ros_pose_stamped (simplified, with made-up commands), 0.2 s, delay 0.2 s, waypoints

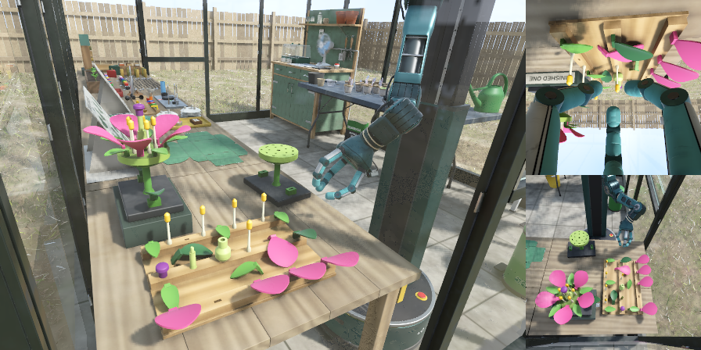R 577 152 161, 70 -15 -69, 52 78 36, 32, tips 0 -24 152, 21 12 152, -21 12 152. Base. Camera 1112 645 509, -53 -74 -41, -82 56 4
pose: {position: {x: 0.5770, y: 0.1523, z: 0.1610}, orientation: {x: 0.329, y: 0.859, z: 0.061, w: 0.387}}
gripper: {position: 0.0319}
thumb: {thumb_x: 0.0000, thumb_y: -0.0241, thumb_z: 0.1525}
index: {index_x: 0.0210, index_y: 0.0121, index_z: 0.1524}
middle: {middle_x: -0.0211, middle_y: 0.0122, middle_z: 0.1523}
base: {forward: 0.0000, left: 0.0000, turn_left: 0.000}

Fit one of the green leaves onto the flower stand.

pose: {position: {x: 0.5777, y: 0.1523, z: 0.1263}, orientation: {x: 0.327, y: 0.860, z: 0.060, w: 0.387}}
gripper: {position: 0.0318}
thumb: {thumb_x: 0.0000, thumb_y: -0.0239, thumb_z: 0.1524}
index: {index_x: 0.0213, index_y: 0.0117, index_z: 0.1529}
middle: {middle_x: -0.0215, middle_y: 0.0118, middle_z: 0.1522}
base: {forward: 0.0001, left: 0.0000, turn_left: 0.000}
